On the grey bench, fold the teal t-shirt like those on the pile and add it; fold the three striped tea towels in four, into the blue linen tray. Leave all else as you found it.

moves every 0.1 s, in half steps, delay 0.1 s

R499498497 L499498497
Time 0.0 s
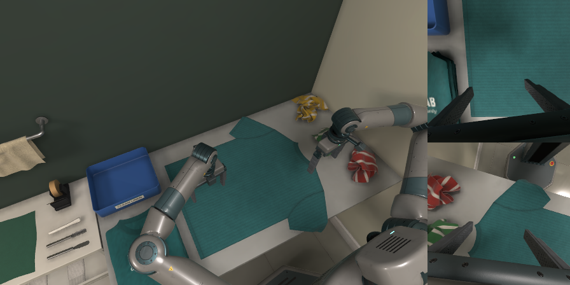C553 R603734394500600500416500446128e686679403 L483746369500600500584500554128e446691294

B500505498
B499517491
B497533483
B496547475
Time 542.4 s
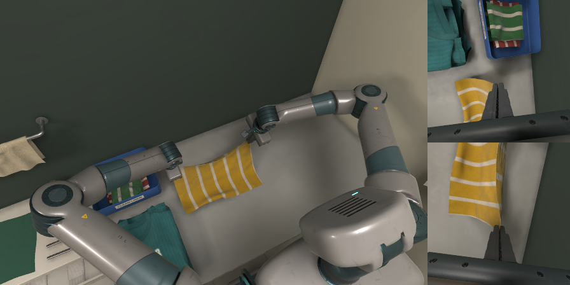C553 R530733426485594532460465585001e624660409 L445732386485593532460464585002e406636304

R523446451e513462495 L523446451493502497500
R524446449495500497500e513468495 L523446451
R524446449495500497500 L524448449493500497500
R524448449493500497500 L526448448
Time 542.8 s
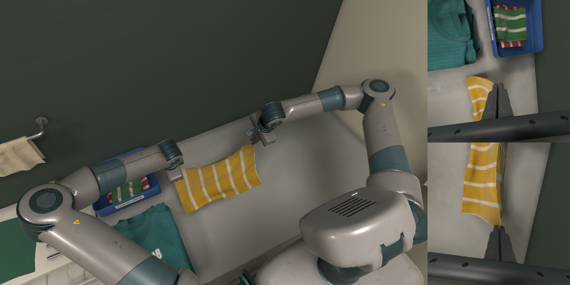C553 R533725418486595529460468586001e627653408 L448723379486595530460467586002e405631299

R526452448493500497500 L524452447492500498500
R524452447493500497500 L525452446493500497500
R525454446493500497500 L525454446493500497500e502468477
R525454446493500497500 L526454444493500497500
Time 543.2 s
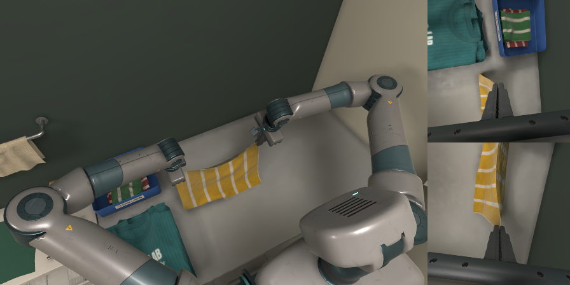C553 R537717410488596526460471587001e629649407 L452716370488596526460471587002e404626295

R526456444494500495500 L526454444493500497500
R527456442494500495500 L527456442492500498500
R528460440494500495500 L530460441493500497500
R528462440493500497500e512470492 L528464440493500497500
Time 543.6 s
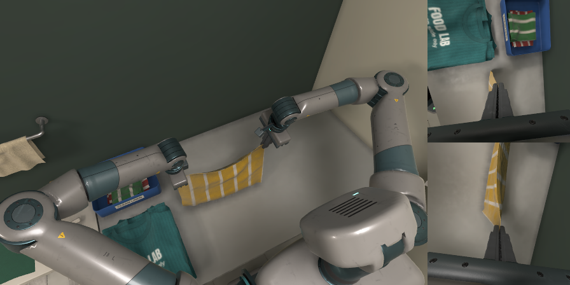C553 R541710401490597523459475588001e630644406 L456709362489597522459475588002e404620290

R531466437493500497500 L529468438493500497500
R532470436493500497500 L530472435493500497500e502476477
R531476433493500497500 L531474433
R530480435493500497500 L531478433495500497500
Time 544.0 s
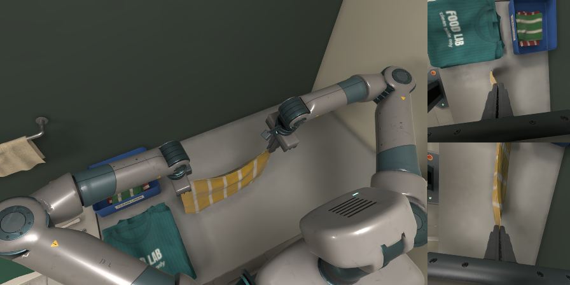C553 R546705392491598519459479589001e632640404 L461704352491598519459479589002e404617286

R526484444 L527484442495500497500
R521488455 L521490455495500497500
R513494471496500498500 L513494473
hold
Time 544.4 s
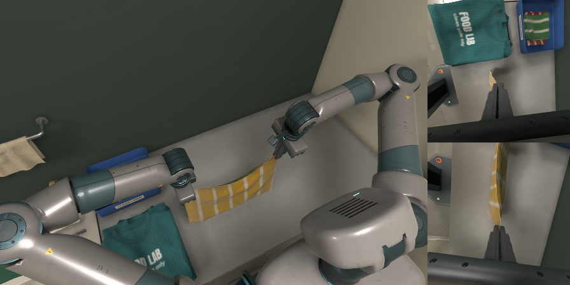C553 R550703383492598517459481589001e633637404 L465701343492598517458481589002e405614283

hold
L502498496
hold
hold
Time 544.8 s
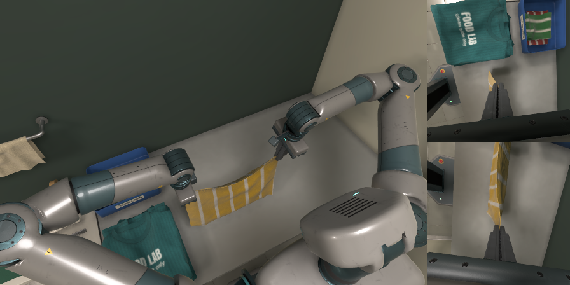C553 R550703382493598516459483589001e633637404 L465701342492598516458482589002e404614282

hold
hold
hold
hold
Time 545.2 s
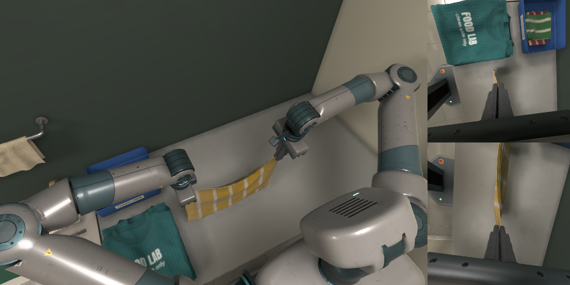C553 R550703382493598516459483589001e633637404 L465701342492598516458482589002e404614282

hold
hold
hold
hold
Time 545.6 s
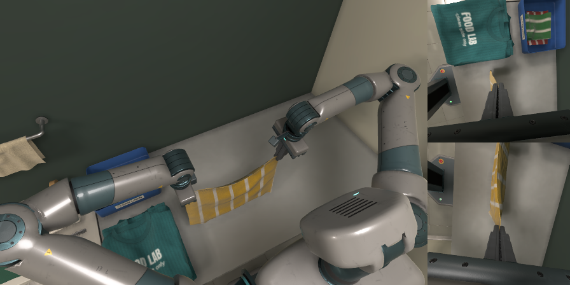C553 R550703382493598516459483589001e633637404 L465701342492598516458482589002e404614282

hold
hold
hold
hold
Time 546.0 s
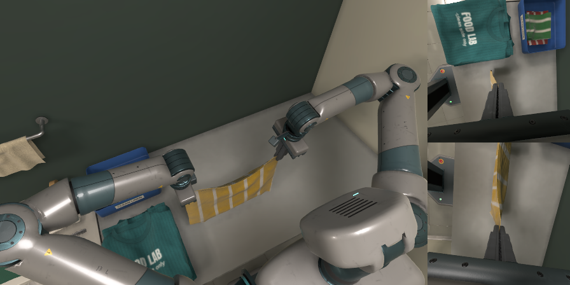C553 R550703382493598516459483589001e633637404 L465701342492598516458482589002e404614282

hold
hold
hold
hold
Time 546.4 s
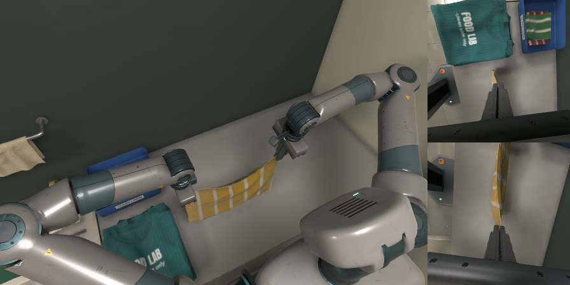C553 R550703382493598516459483589001e633637404 L465701342492598516458482589002e404614282

hold
hold
hold
hold
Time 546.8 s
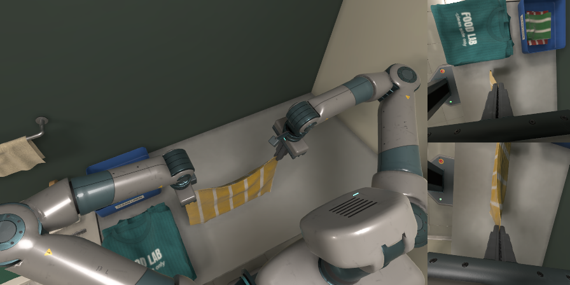C553 R550703382493598516459483589001e633637404 L465701342492598516458482589002e404614282

hold
hold
hold
hold
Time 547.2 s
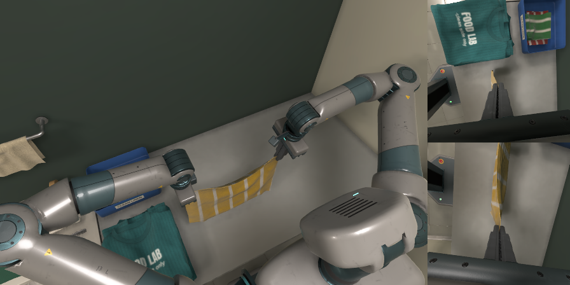C553 R550703382493598516459483589001e633637404 L465701342492598516458482589002e404614282

hold
hold
hold
hold
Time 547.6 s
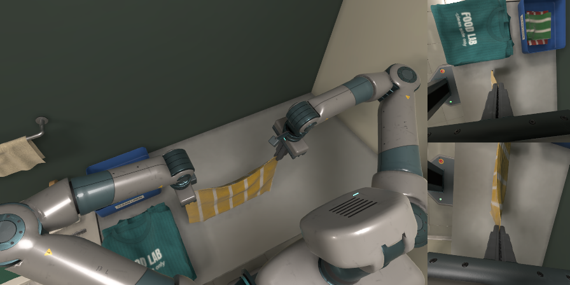C553 R550703382493598516459483589001e633637404 L465701342492598516458482589002e404614282

hold
hold
hold
R497498507 L498498510
R491498520 L492500523
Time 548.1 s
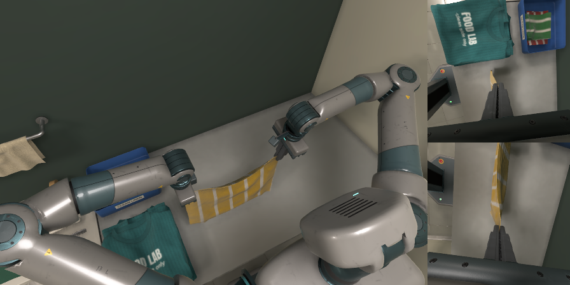C553 R550703382493598516459483589001e633637404 L465701342492598516458482589002e404614282

R482500538 L483500541
R476500553 L476500553e503508521
R471502564 L471500562e504508524
R469500567 L470500565e505508527
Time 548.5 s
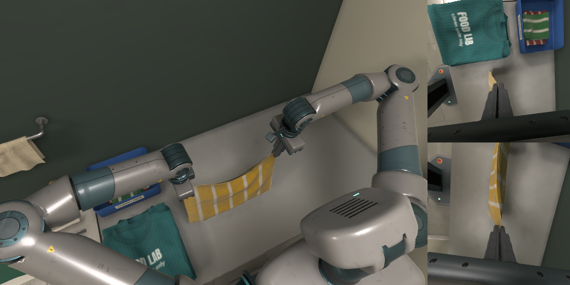C553 R548703387493599515459483589001e633638404 L463701348492598516458482589002e405615284

R469500567 L470500565e506512529
R470500565502498501500 L469500567e506512529
R470500565 L469500567e507512532
R470500565 L469500567e509512533
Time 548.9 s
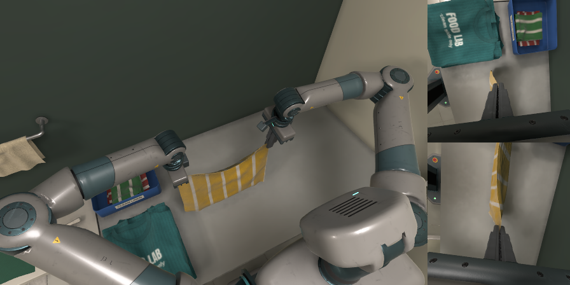C553 R543703398493599515459483589001e630640405 L458702358492598516458483589002e405616288

R469498567 L469500567
R469498567e471502506 L470498565500500500500
R469498567 L470498565
R470500565 L470500565
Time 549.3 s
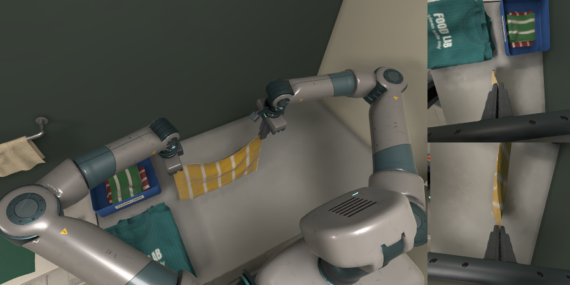C553 R538703409493599515458483589001e627641406 L453702370492598516458483589002e407618293

R470500565 L470500565
R470500565 L469500567
R469500567 L469500567
R471500564 L470500565e518512542
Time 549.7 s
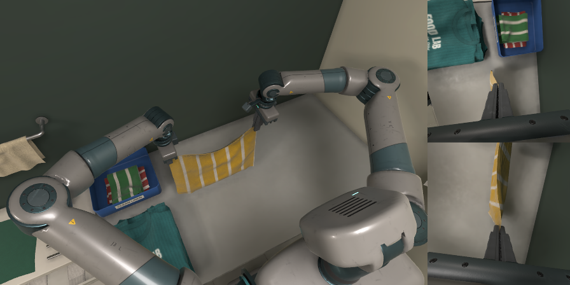C553 R532704420493599515458483589001e622641407 L448702381493599515458483589002e408620299

R473500554 L475500554e516510536
R480498544 L480498544e515506529
R488498525 L488498525
hold
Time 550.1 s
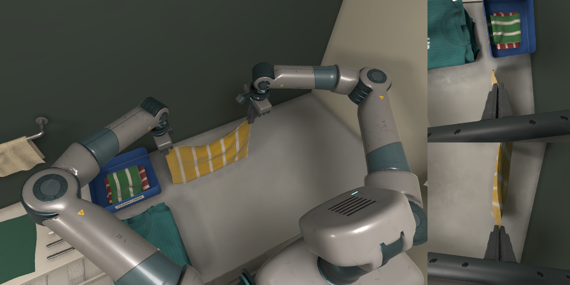C553 R528704430493599515458483589001e617642408 L443703390493599515458483589002e411622304

hold
hold
hold
hold
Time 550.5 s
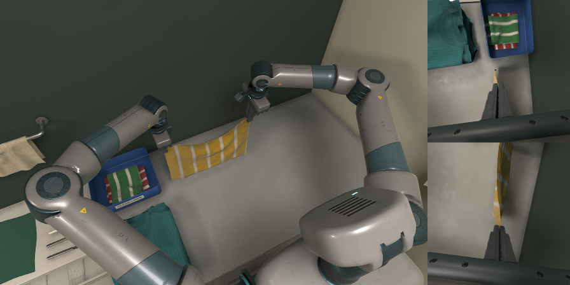C553 R527704432492598516458482589001e616643408 L442703392492598516458483589002e411622305

hold
hold
hold
hold
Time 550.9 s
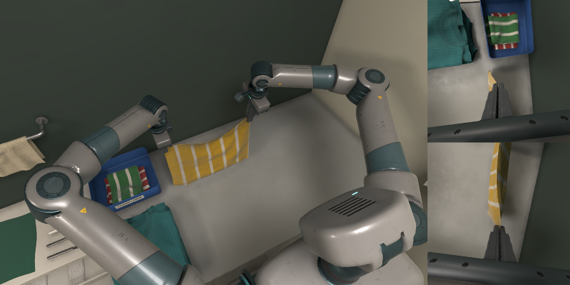C553 R527704432493598516458482589001e616643408 L442703392492598516458483589002e411622305

hold
hold
hold
hold
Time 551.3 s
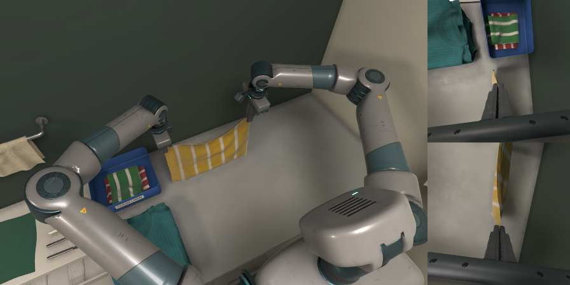C553 R527704432493598516458482589001e616643408 L442703392492598516458483589002e411622305

hold
hold
hold
hold
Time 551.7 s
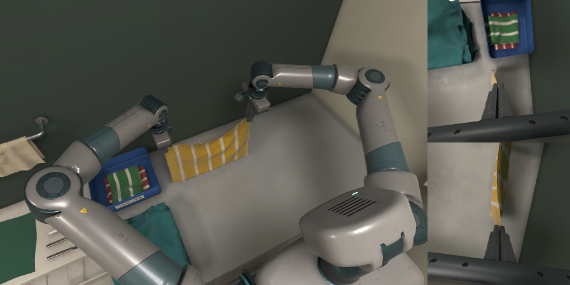C553 R527704432493598516458482589001e616643408 L442703392492598516458483589002e411622305

hold
hold
hold
hold
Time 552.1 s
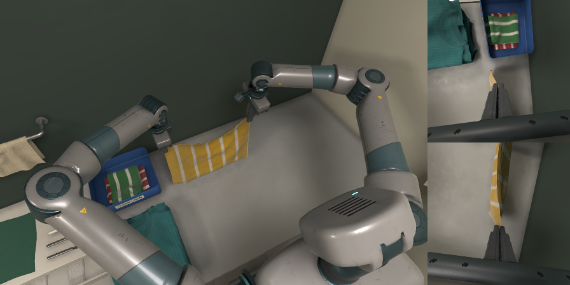C553 R527704432492598516458482589001e616643408 L442703392492598516458483589002e411622305

hold
hold
hold
hold
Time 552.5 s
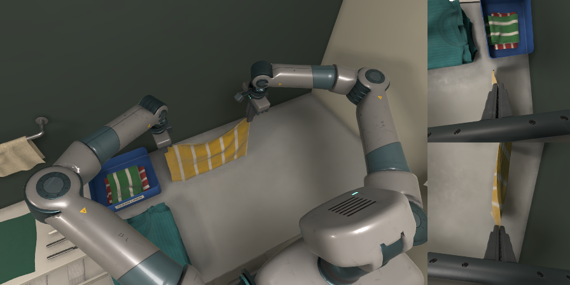C553 R527704432493598516458482589001e616643408 L442703392492598516458483589002e411622305

hold
hold
hold
hold
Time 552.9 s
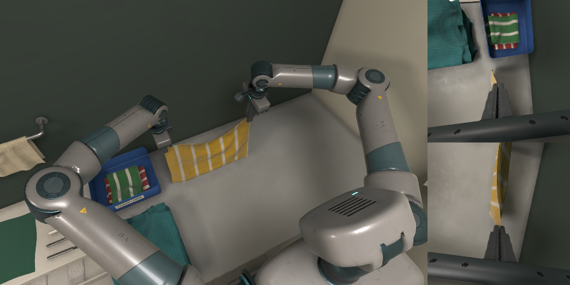C553 R527704432493598516458482589001e616643408 L442703392492598516458483589002e411622305

hold
hold
hold
hold
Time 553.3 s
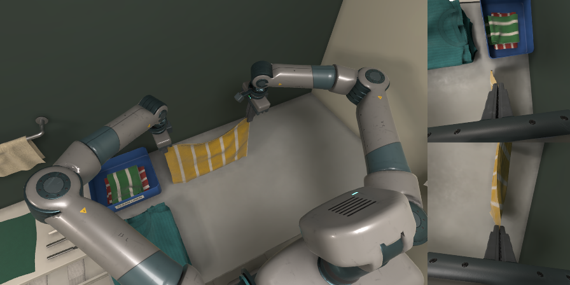C553 R527704432493598516458482589001e616643408 L442703392492598516458483589002e411622305

hold
hold
hold
R504502491 L504502491498502499500
R508508484498500499500 L508508482
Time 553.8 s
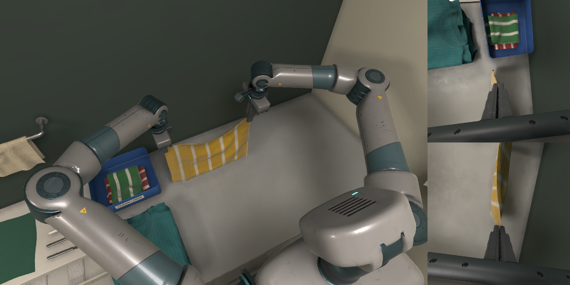C553 R527704432493598516458482589001e616643408 L442703392492598516458483589002e411622305

R513518471496500498500 L512518468
R519524463 L517524459496500498500
R523530455495500497500 L519530454
R522532453495500497500 L520530452495500497500
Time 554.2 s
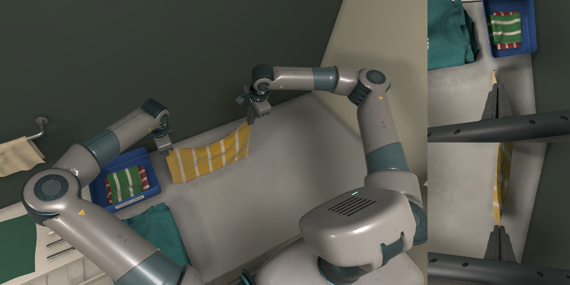C553 R529706428493599515458484589001e618644408 L444705389493599515459484590002e410623304

R523532451493500497500 L522532453493500497500
R523532451493500497500e511514501 L522530453493500497500
R523530451491500496500e509508500 L523530451491500496500
R523530451491500496500e511514501 L523530451493500497500
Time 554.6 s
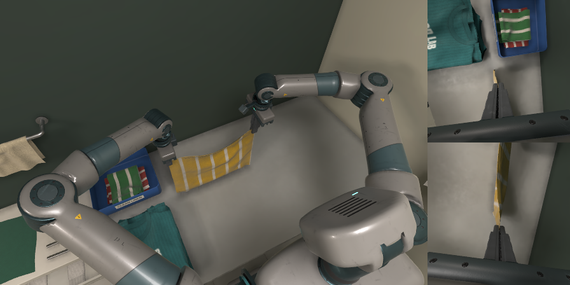C553 R532712421494599512458487590001e621646408 L447710381494599512459487590002e408624302

R523532451491500496500e511516501 L523532451491500496500
R523532451491500496500 L523532451491500496500
R522534453491500496500 L522534453491500496500
R521536455489500495500 L522536453489500495500
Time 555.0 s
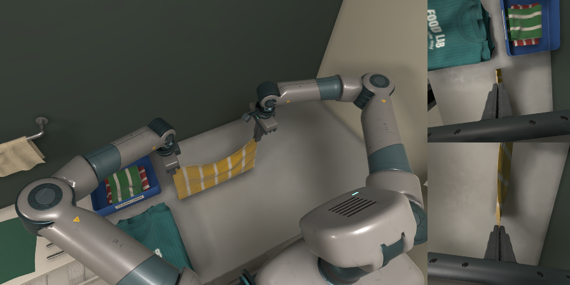C553 R536717414497600508458492590001e623648408 L450716374496600507458492590002e407626300

R521536455489500495500 L521538455489500495500e495514502
R521538455487500494500 L521538455487500494500
R521538455487500494500 L520538456487500494500
R520540456487500494500 L520538456487500494500
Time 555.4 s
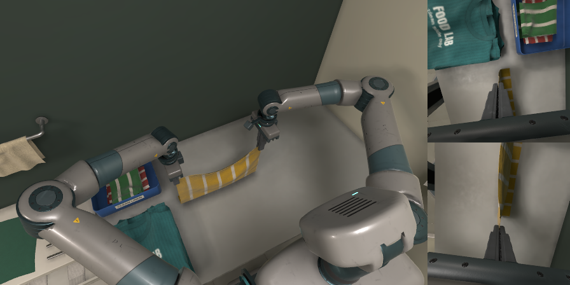C553 R539723407499600502458498591001e624651408 L453722367499600502458498591002e406629300

R520540456489500495500 L520540456489500495500
R520540456489500495500 L520540456489500495500
R520540456489500495500 L520538456489500495500
R522538457487500494500 L520538456487500494500
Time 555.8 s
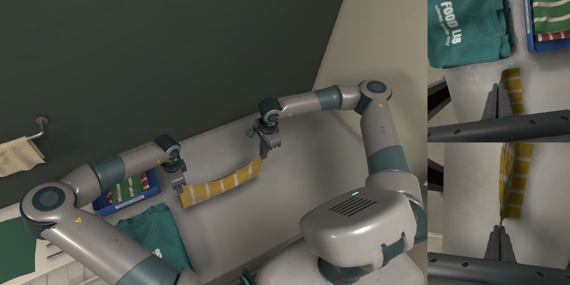C553 R542730400502600496458505590001e625655408 L457728360502600495458505591002e405632301

R522540457487500494500 L520538456488500492500
R522538457489500495500 L520538456490500493500
R520538456489500495500 L520540456489500495500
R520538456491500496500 L520538456491500496500e500520509
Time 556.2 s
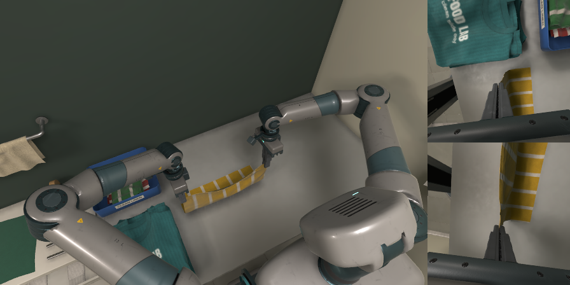C553 R545736393505599489458512590001e626660408 L460735354505599489458512590002e404636301

R520538456489500495500e500520500 L520538456489500495500
R520540456489500495500 L520538456491500496500
R520538456489500495500 L520538456489500495500
R519538458491500496500 L519538458491500496500
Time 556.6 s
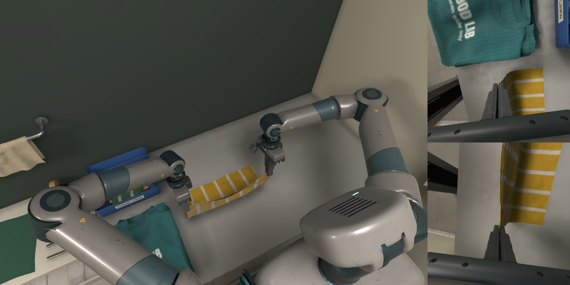C553 R548743387508598484458518589001e626663408 L463741347508598484459518589002e404639302

R517532464493500497500 L517534464491500496500
R513524471495500497500 L513524471
R508514482 L509514480496500498500
hold
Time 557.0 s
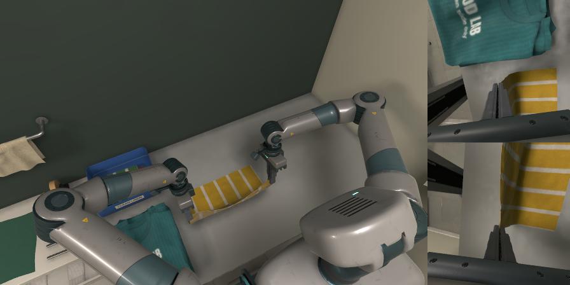C553 R551749381510597479459523588001e627667408 L465747341510597479459523588002e403643303

R503502495498500499500
hold
hold
hold
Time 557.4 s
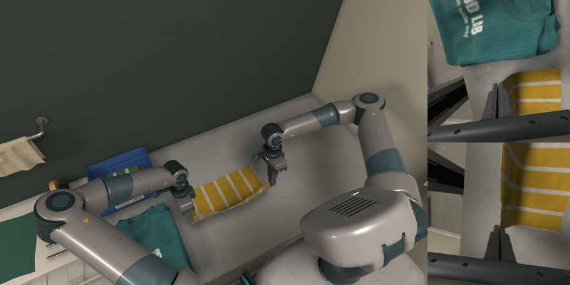C553 R551750380510597478459524588001e627668408 L466748340510597478459524588002e403644303

hold
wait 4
R497498505 L497498505498500499500
R493498515496500498500 L492500516496500498500
R487500529495500497500 L487502529493500497500
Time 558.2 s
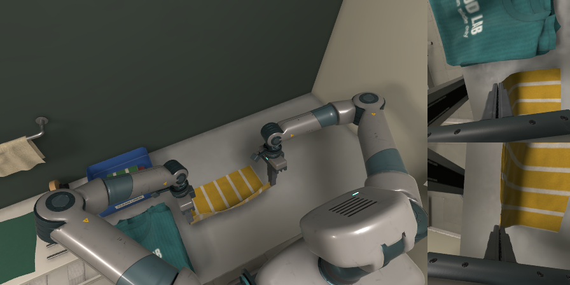C553 R551750380511597478459524588001e627668408 L466748340510597478459524588002e403644303

R482502538490500498500 L481504540491500496500
R479506545490500498500 L479508545491500496500
R480508548491500496500 L477510549491500496500
R481510546491500496500 L479512550491500496500
